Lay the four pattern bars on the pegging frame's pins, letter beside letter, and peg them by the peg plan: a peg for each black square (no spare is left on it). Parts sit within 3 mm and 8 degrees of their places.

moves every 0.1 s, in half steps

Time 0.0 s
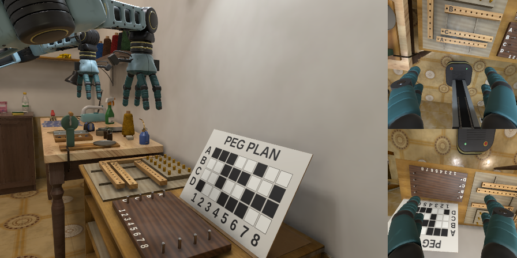C508 R462511437500600500439500579112t519434631i519566631m481566631r481434631e431469368 L397510511500600500561500421112t519566631i519434631m481434631r481566631e324467531

R498498499 L498500499
B503503504
B509511513
L496500505 B518522525
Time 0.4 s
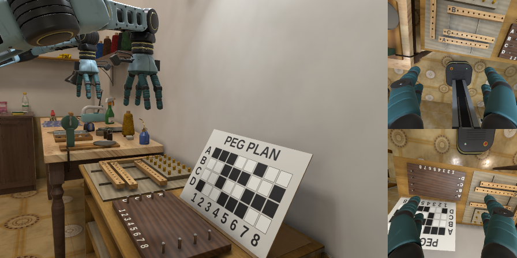C508 R462511443500600501437499578112t519434631i519566631m481566631r481434631e432469373 L395510515500600501563501422112t519566631i519434631m481434631r481566631e323467533

B527532537
B533541546
B537547553
R494498499 B539549556
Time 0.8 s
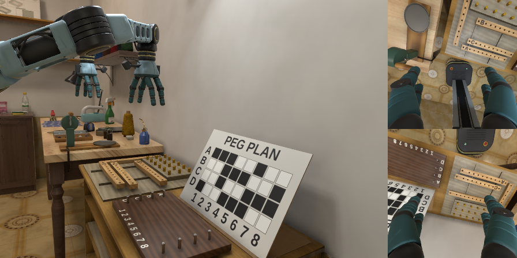C508 R457512488500600500427500568112t519434631i519566631m481566631r481434631e437469409 L380511550500600500573500432112t519566631i519434631m481434631r481566631e307467554

B538548555
B535545551
B531539544
B525530534
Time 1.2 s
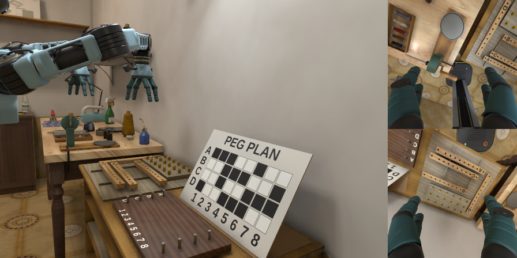C508 R445511529500600499418500557112t519434631i519566631m481566631r481434631e437469449 L360511580500600500582500443112t519566631i519434631m481434631r481566631e287467575

B516519522
B507508510
hold
hold
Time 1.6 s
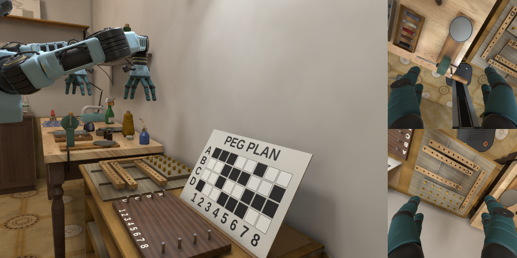C508 R442511536500600500417500555112t519434631i519566631m481566631r481434631e436470461 L356510585500600500583500445112t519566631i519434631m481434631r481566631e280467580

hold
hold
hold
hold
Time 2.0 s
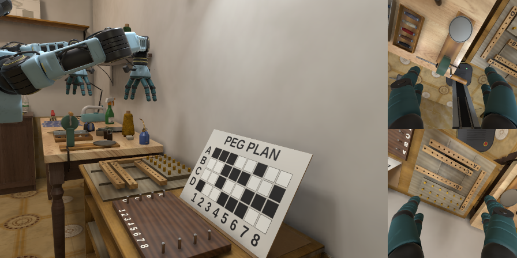C508 R442511537500600500417500555112t519434631i519566631m481566631r481434631e436469461 L356511585500600500583500445112t519566631i519434631m481434631r481566631e281467580

hold
hold
hold
hold
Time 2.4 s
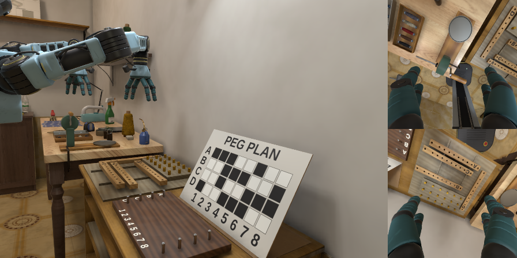C508 R442511536500600500417500555112t519434631i519566631m481566631r481434631e436469461 L356510585500600500583500445112t519566631i519434631m481434631r481566631e281467580

hold
E492501
E468502
E435505
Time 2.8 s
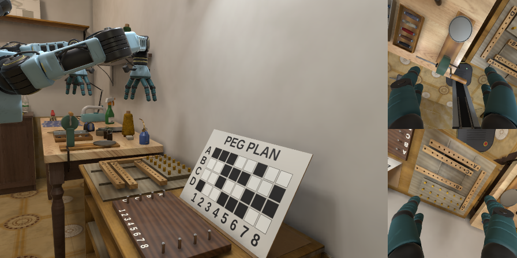C508 R442511536500600500417500555112t519434631i519566631m481566631r481434631e436469461 L356510585500600500583500445112t519566631i519434631m481434631r481566631e281467580

E402508
E381509
E377510
E391508
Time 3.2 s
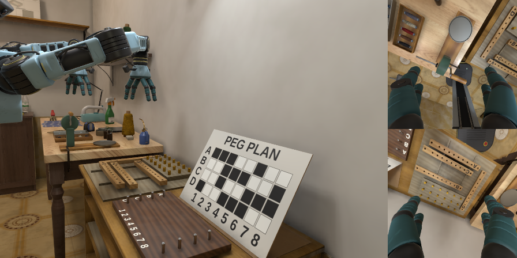C508 R442511536500600500417500555112t519434631i519566631m481566631r481434631e436469461 L356510585500600500583500445112t519566631i519434631m481434631r481566631e281467580

E422506
hold
hold
hold
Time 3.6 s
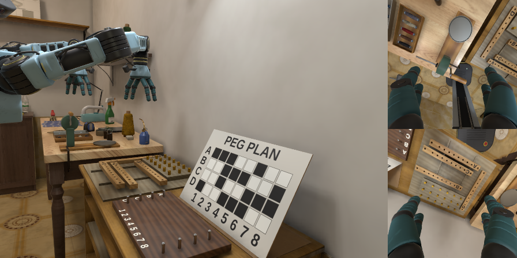C508 R442511536500600500417500555112t519434631i519566631m481566631r481434631e436469461 L356510585500600500583500445112t519566631i519434631m481434631r481566631e281467580

hold
hold
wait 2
R494516492500492500500t500512500i500488500m500488500r500512500
R490534484500482500500
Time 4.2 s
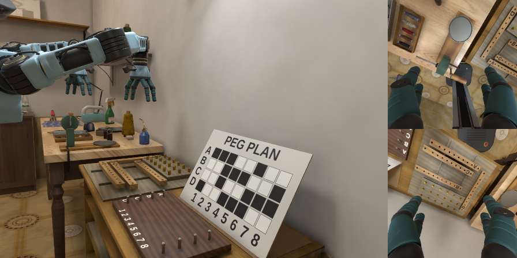C508 R442513536500600500415500553104t519440632i519561632m481561632r481439632e436470461 L356510585500600500583500445112t519566631i519434631m481434631r481566631e281467580

R483560472500470500500t500511500i500489500m500489500r500511500
R479576466500460500500t500510499i500490499m500490499r500510499
R477588460500454500500t500511500i500490500m500490500r500510500
R477592460500452500500t500511500i500489500m500489500r500511500
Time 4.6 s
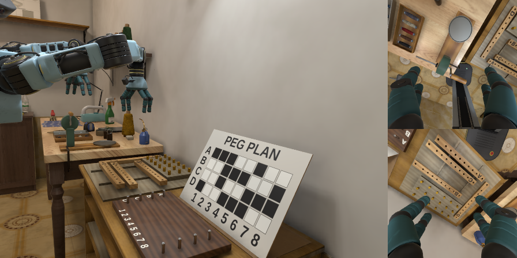C508 R439525530500600500406500533078t519454631i519548631m481548631r481452631e438475455 L356510585500600500583500445112t519566631i519434631m481434631r481566631e281467580

R475594461500452500500t500512500i500489500m500489500r500511500
R475594461500452500500t500512500i500489500m500489500r500511500
R475592461500452500500t500512500i500489500m500489500r500511500
R475592459500452502500t500511500i500489500m500489500r500511500
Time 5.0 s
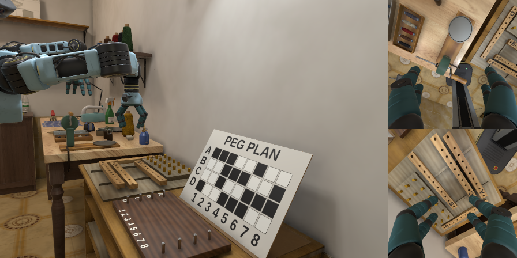C508 R436541524501600500400501506051t519468631i519536631m481536631r481464631e440482448 L356510585500600500583500445112t519566631i519434631m481434631r481566631e281467580

R475594459500452502500t500505500i500489500m500489500r500511500e501526474
R475594459500452500500t500504500i500495500m500495500r500505500e501528472
R477592460500452500500e502528476
R477592460500452500500t500506499i500494499m500494499r500506499e500528482
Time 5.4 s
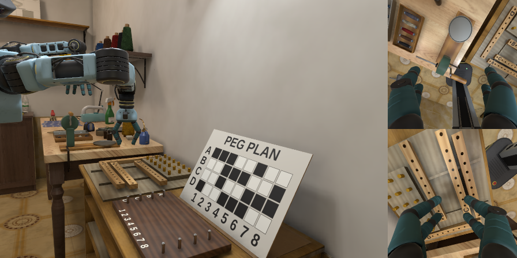C508 R432557518500600500402500478039t519474631i519529632m481529632r481471632e440487443 L357510585500600500583500445112t519566631i519434631m481434631r481566631e281467580

R477592462500452500500t500501500i500498500m500498500r500502500
R479590464500454500500
R483578472500462500500t500498500
R488564480500472500500
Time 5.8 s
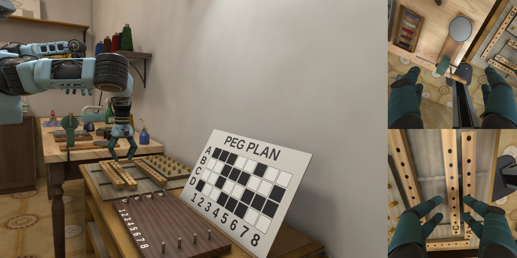C508 R429572512500600500411500455036t519474631i519527631m481527631r481473631e440491441 L356510585500600500583500445112t519566631i519434631m481434631r481566631e281468579

R492544490
R496530496
R498518498
R498510500
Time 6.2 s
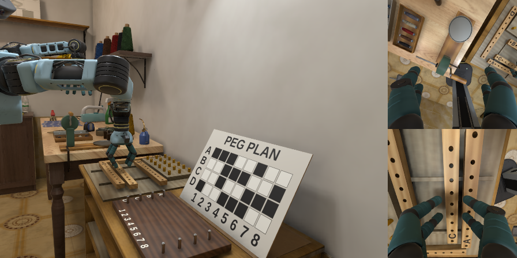C508 R429577511500600500413500451036t519474631i519527631m481527631r481473631e440493442 L357510585500600500583500445112t519566631i519434631m481434631r481566631e281468579

hold
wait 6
R496498498
hold
R496496498
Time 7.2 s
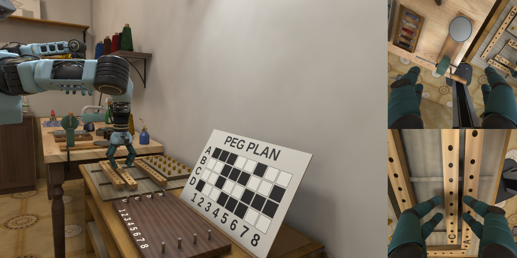C508 R429578511500600500413500451036t519474631i519527631m481527631r481473631e440493442 L357510585500600500583500445112t519566631i519434631m481434631r481566631e281468579

hold
hold
hold
R506512496
R512524496
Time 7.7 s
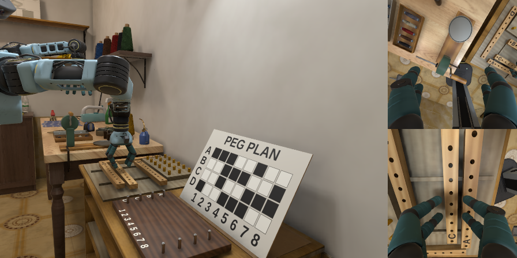C508 R429578511500600500413500451036t519474631i519527631m481527631r481473631e440493442 L356510585500600500583500445112t519566631i519434631m481434631r481566631e281468579

R514536496
R512540498
R510534500
R508524500
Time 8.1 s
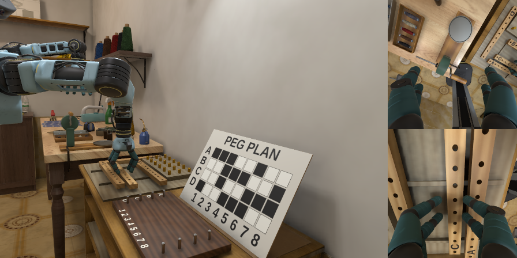C508 R431584511500600500413500451036t519474631i519526631m481527631r481473631e441495443 L357510585500600500583500445112t519566631i519434631m481434631r481566631e281468579

R504514500
R502508500
Ri500500499m500500499
hold
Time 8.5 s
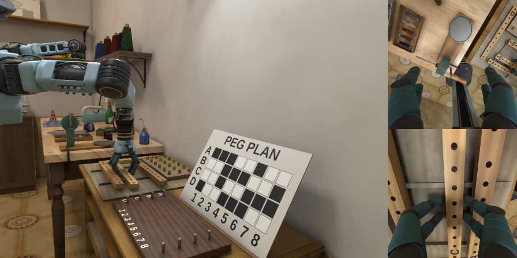C508 R432586511500600500413500451036t519474631i519526631m481527631r481473631e441495444 L356510585500600500583500445112t519566631i519434631m481434631r481566631e281468579

hold
Rt500505500i500495500m500495500r500506499
Ri500496500m500496500
Ri500496500m500496500
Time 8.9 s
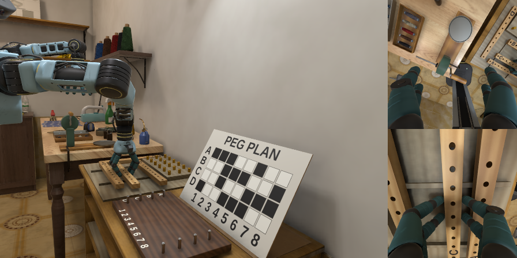C508 R432586511500600500413500451029t519478631i519523631m481524631r481478631e441495444 L356510585500600500583500445112t519566631i519434631m481434631r481566631e281468579

R498498500t500505500i500496500m500496500r500505500
Ri500496500m500496500r500504500
Rt500501500i500499500m500499500r500501500
Rt500508497i500486496m500486496r500513496
Rt500517493i500473489m500473489r500525489
Rt500523489i500465482m500465482r500533482
Ri500467483
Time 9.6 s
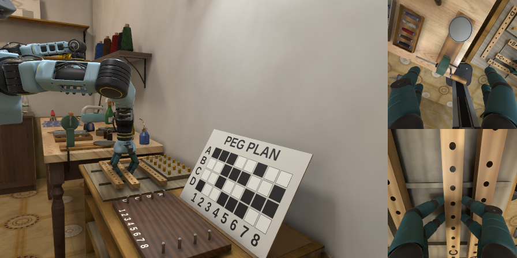C508 R432586511500600500413500451023t519481630i519521631m481521631r481481630e441495444 L357510585500600500583500445112t519566631i519434631m481434631r481566631e281468579

Rm500467483r500532483
Rt500520491
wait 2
R498488498
R498474498
R498458498
